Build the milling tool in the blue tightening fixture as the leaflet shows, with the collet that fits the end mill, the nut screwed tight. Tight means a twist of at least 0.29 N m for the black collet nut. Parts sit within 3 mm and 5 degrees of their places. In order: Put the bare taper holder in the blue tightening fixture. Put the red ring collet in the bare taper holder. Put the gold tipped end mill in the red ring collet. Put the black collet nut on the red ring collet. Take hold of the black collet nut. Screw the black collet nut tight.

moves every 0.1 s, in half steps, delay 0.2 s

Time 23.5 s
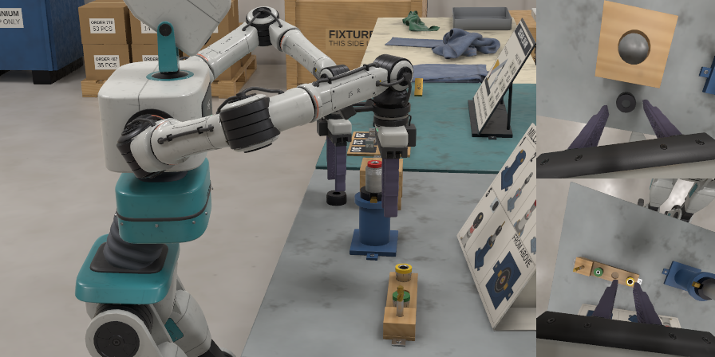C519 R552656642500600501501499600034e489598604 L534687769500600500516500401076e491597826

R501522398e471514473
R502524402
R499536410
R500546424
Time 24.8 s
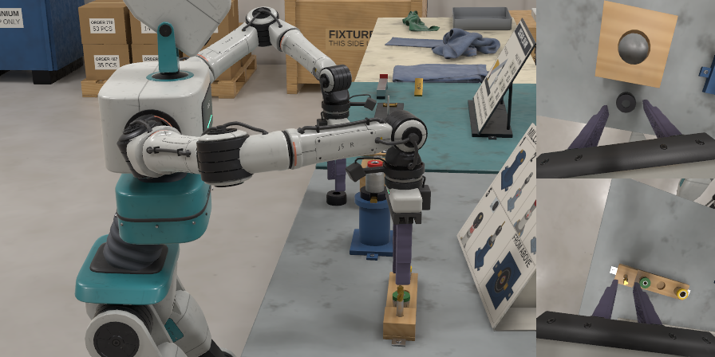C519 R552671606500600500501500600034e479608592 L534687769500600500516500401076e491597826

R498558501
R498548501
R500532500
R500514500
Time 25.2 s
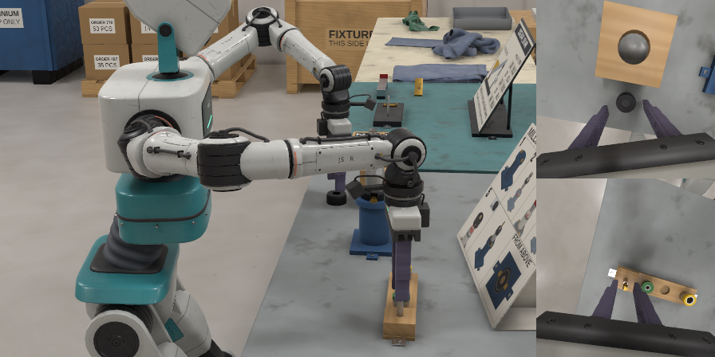C519 R552681606500600500501500600034e479611592 L534687769500600500516500401076e491597826

hold
R500500500
hold
R500500500499500498466
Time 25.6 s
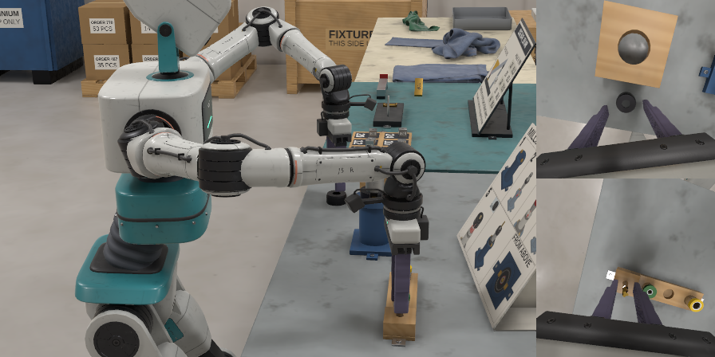C519 R552685606500600500501500600034e479613591 L534687769500600500516500401076e491597826

hold
R500500500500500500500
hold
hold
R500500500
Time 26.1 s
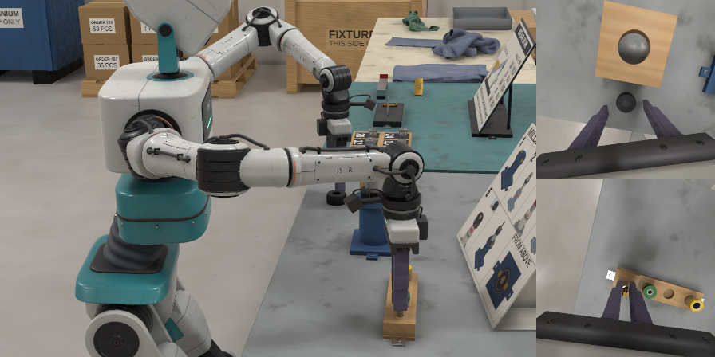C519 R552685606500600500501500600011e478613591 L534687769500600500516500401076e491597826

R500498500
R500484500
R500466500
R499444503
R500426509
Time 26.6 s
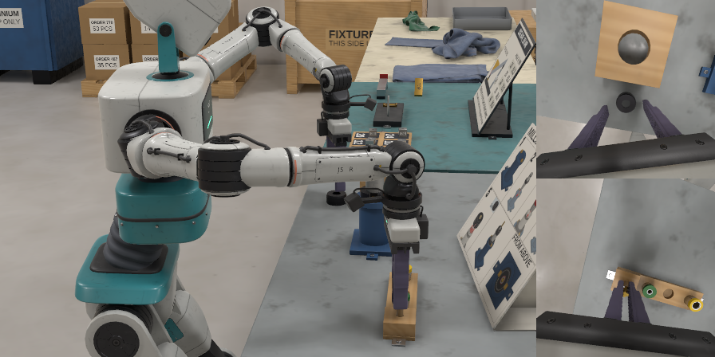C519 R552684606500600500501500600011e478612591 L534687769500600500516500401076e491597826

R500424532e510468513
R500434557e515464519
R501444578
R499452591
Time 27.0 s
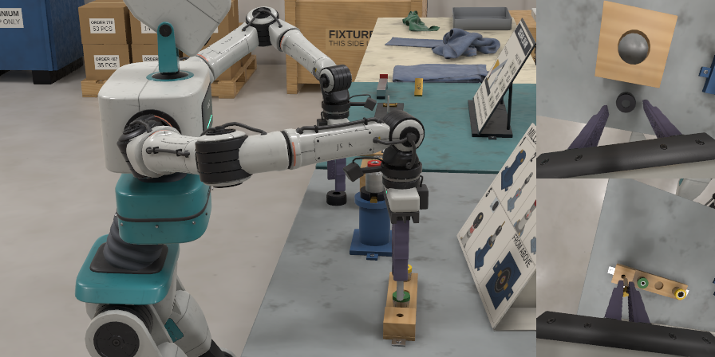C519 R552670609500600500501500600011e478607592 L534687769500600500516500401076e491597826

R499458595
R500458597
R502456596e530468540
R502456596e530466545
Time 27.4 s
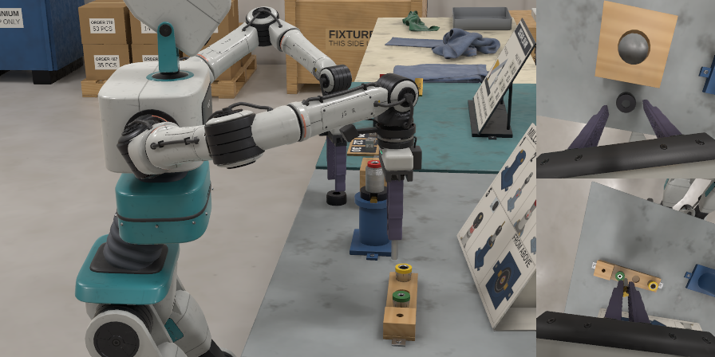C519 R552659628500600500501500600011e483601598 L534687769500600500516500401076e491597826

R499456595e531468547
R499458595e531470549
R501458594e530470557
R502458596e529472562
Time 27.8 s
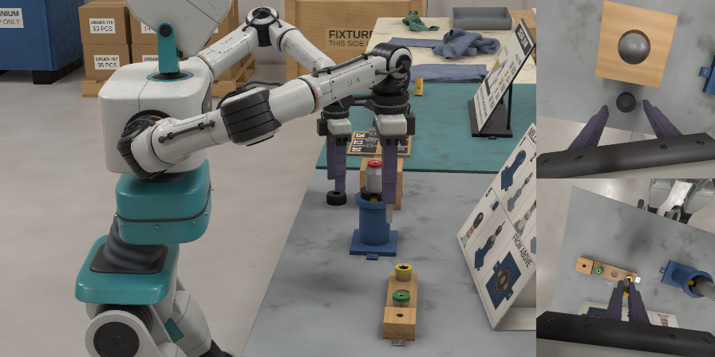C519 R551649649500600500501500600011e490595607 L534687769500600500516500401076e491597826

R500458597e528472565
R500458597e525474568
R500466597e524478574
R501474598e521482578
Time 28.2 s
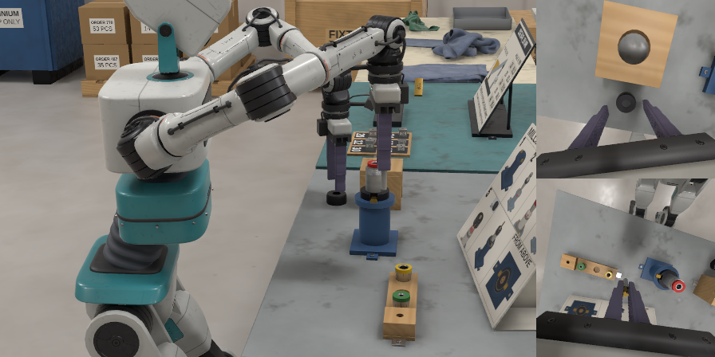C519 R551640670500600500501500600011e496588621 L534687769500600500516500401076e491597826

R501486598e521488578
R501494594e518494572
R500502572e513498555
R500504544e505500534
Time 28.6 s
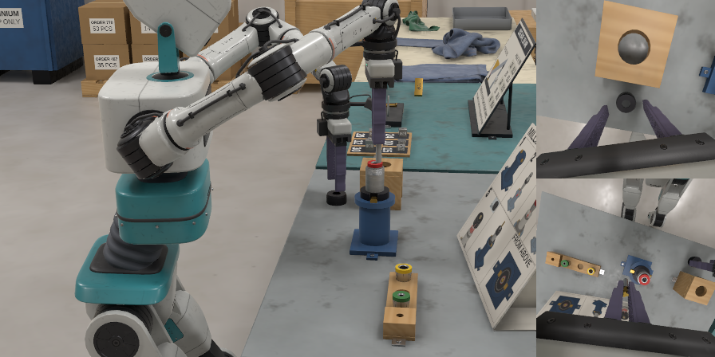C519 R551634691500600500501500600011e501584638 L534687769500600500516500401076e491597826

R502502520
hold
R500498500
hold
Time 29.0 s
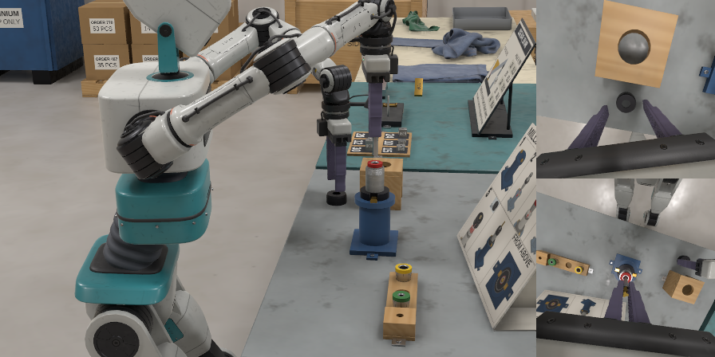C519 R551635702500600500501500600011e503584647 L534687769500600500516500401076e491597826

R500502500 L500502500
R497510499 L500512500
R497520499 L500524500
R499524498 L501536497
